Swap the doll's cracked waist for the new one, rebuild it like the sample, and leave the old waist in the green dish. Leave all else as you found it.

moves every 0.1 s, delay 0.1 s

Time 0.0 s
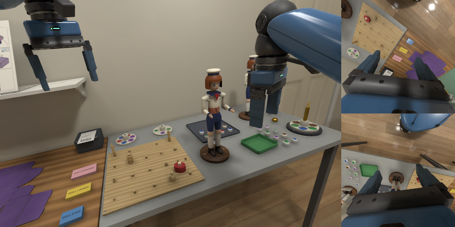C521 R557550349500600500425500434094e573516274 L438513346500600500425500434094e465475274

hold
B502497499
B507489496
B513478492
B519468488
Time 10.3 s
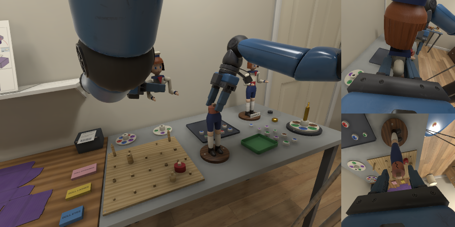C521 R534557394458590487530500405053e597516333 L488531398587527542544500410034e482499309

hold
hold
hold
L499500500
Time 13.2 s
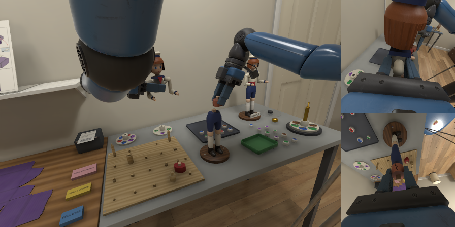C521 R540551395456590491523502403032e599516329 L488532398586527542544500410034e482499309

R541520506500515501500
R538526506499515500500
R536533506498514499500
R534537506498514499500
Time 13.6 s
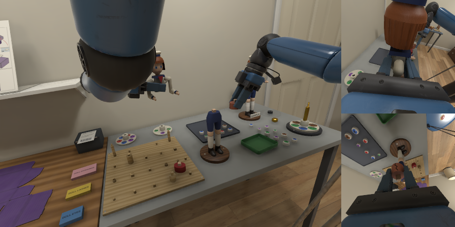C521 R558559399453588501501502400032e602516320 L488531398586527542544500410034e482499309

R533538505498515499500
R533538504499515498500
R534537504500515498500
R533537503500515498500
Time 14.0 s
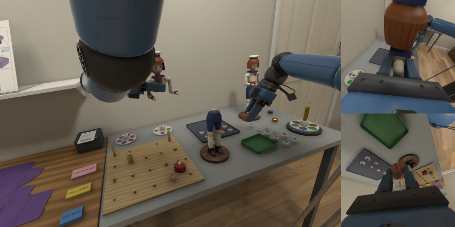C521 R572576402455589509479499402032e602516317 L488531398586527542544500410034e482499309

R526534502500512498500
R517529502501508499500
R509520501
R503512500500501499500
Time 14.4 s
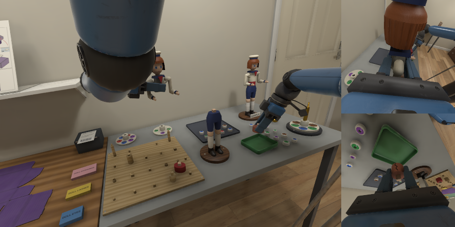C521 R584591403459590517462500408032e601516317 L488531398586527542544500410034e482499309

hold
hold
hold
R500500499
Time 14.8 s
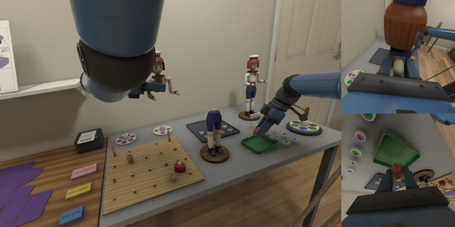C521 R584594403460590517461500408032e601516318 L488531398586527542544500410034e482499309

hold
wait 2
R500504500
R500509500
R500516500
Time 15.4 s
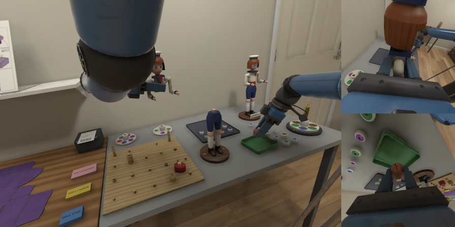C521 R584596403460590517461500408032e601516318 L488531398586527542544500410034e482499309

R499522501
R499521500
R500516500
R500510500
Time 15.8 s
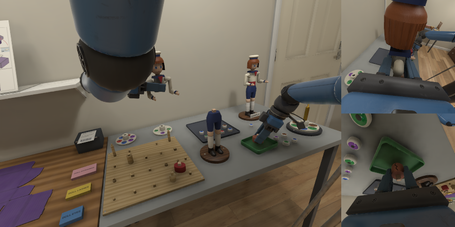C521 R584604403460590517461500408032e601516322 L488531398586527542544500410034e482499308

R500505499
hold
R501500500
hold
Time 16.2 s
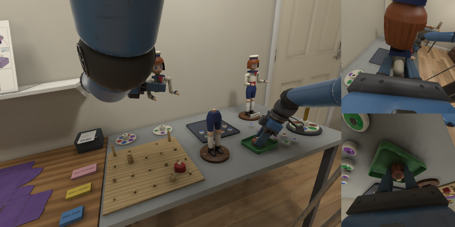C521 R584607403460590517461500408032e601516323 L488531398586527542544500410034e482499309

R500500500
R500500500500500500511
R500499500
R500498500
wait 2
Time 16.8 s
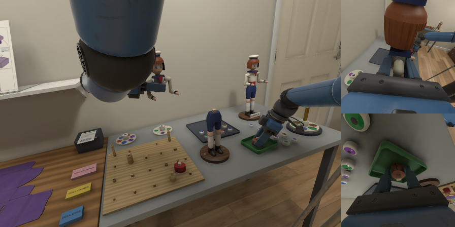C521 R584606404460590517461500408043e601516323 L488531398586527542544500410034e482499309

hold
R500499499
R500496499
R500491500
R499483499
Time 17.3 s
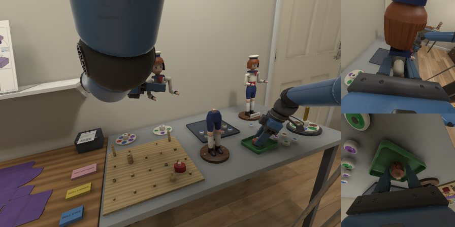C521 R584605404460590517461500408043e601516323 L488531398586527542544500410034e482499309

R496478496499499500500
R487478489496497498500
R476480481493495496500
R466484474491494496500
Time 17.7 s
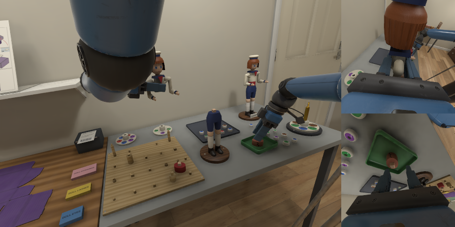C521 R580596400462592512464497407043e601516318 L488531398586527542544500410034e482499309

R460489470490493496500
R457491469492493497500
R456492469495494498500
R456494469498495499500
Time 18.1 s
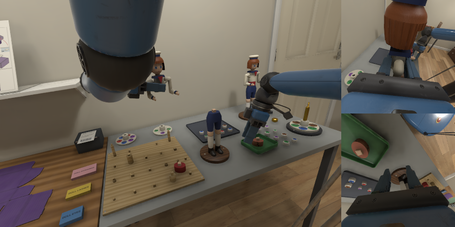C521 R560591385468595497473488404043e605515314 L488531398586527542544500410034e482499309

R457495470501496501500
R456496471505497503500
R455497472507498504500
R454498476508498505500
